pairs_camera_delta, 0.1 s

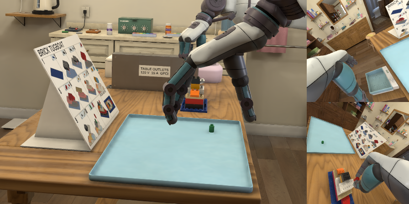R 138 -137 1885, -5 98 20, -78 9 -62, 2, tips 21 42 153, 24 74 155, 9 55 79. L 104 19 925, -3 97 23, 100 2 8, 119, tips 22 14 152, 30 -130 154, 6 -130 154. Base. Camera 438, 4 -97 -23

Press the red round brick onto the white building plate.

R: position x=-3 y=+4 z=+8 rotation rx=+0.5 ry=+0.1 rz=+0.1 grip=-2 thumb thumb_x=+1 thumb_y=+7 thumb_z=-2 index index_x=+1 index_y=-7 index_z=-2 middle middle_x=+0 middle_y=+0 middle_z=+0 | L: position x=+0 y=+0 z=+0 | base forward=+0 left=+0 turn_left=+0.0
